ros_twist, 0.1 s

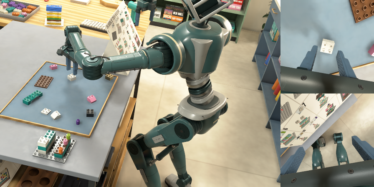R 411 -67 249, 0 0 -100, 0 -100 0, 110. L 470 386 62, -1 0 -100, 100 -6 -1, 45. Base. Camera -687 1328 979, 49 -66 -57, -74 -66 13

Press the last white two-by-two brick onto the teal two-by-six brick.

right_twist: {linear: {x: 0.000, y: 0.000, z: 0.000}, angular: {x: 0.00, y: 0.00, z: 0.00}}
right_gripper: {position: 0.110}
left_twist: {linear: {x: -0.003, y: -0.004, z: -0.075}, angular: {x: 0.00, y: 0.00, z: 0.00}}
left_gripper: {position: 0.045}
cmd_vel: {linear: {x: 0.000, y: 0.000}, angular: {z: 0.00}}
